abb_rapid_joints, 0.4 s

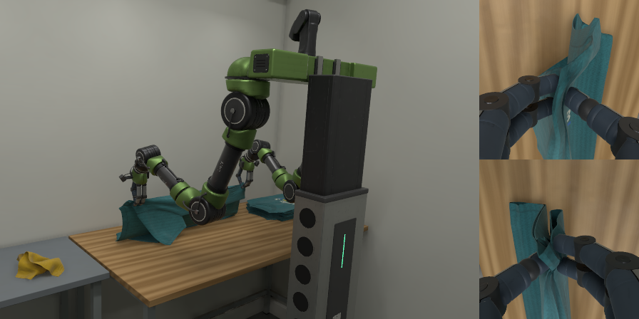R joints 12 17 105 13 -75 165, 631 -310 988, 14 1 -99, -99 -8 -14, 0, tips 0 -11 144, 12 3 146, -12 4 146. L joints 11 16 106 12 -75 166, 627 299 987, 14 -1 -99, 99 -9 14, 1, tips 0 11 145, 12 -7 147, -12 -7 146. Torso joints 658. Base. Camera -837 1094 1449, 72 -67 -16, -67 -74 5
T_ROB_R: MoveAbsJ [12.3,16.9,104.7,13.1,-74.9,164.9], vmax, fine, tool0;
T_ROB_R: g_MoveTo 0.0;
T_ROB_R: Set_thumb [0.0,-11.3,144.0];
T_ROB_R: Set_index [11.5,3.3,145.8];
T_ROB_R: Set_middle [-11.5,4.1,145.8];
T_ROB_L: MoveAbsJ [11.1,16.2,105.7,12.4,-75.1,165.8], vmax, fine, tool0;
T_ROB_L: g_MoveTo 1.4;
T_ROB_L: Set_thumb [0.0,11.3,144.7];
T_ROB_L: Set_index [11.5,-6.9,146.7];
T_ROB_L: Set_middle [-11.5,-7.4,146.0];
Set_torso [658.5];
Set_base [0.0,0.0,0.0];

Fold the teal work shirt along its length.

T_ROB_R: MoveAbsJ [11.8,22.3,100.4,13.1,-74.2,165.5], vmax, fine, tool0;
T_ROB_R: Set_thumb [0.0,17.5,126.6];
T_ROB_R: Set_index [11.5,-19.5,132.1];
T_ROB_R: Set_middle [-11.5,-19.5,131.7];
T_ROB_L: MoveAbsJ [10.5,21.5,101.5,12.2,-74.4,166.4], vmax, fine, tool0;
T_ROB_L: g_MoveTo 0.0;
T_ROB_L: Set_thumb [0.0,-18.6,126.4];
T_ROB_L: Set_index [11.5,18.8,132.0];
T_ROB_L: Set_middle [-11.5,15.7,132.9];
Set_base [0.1,-0.1,0.0];
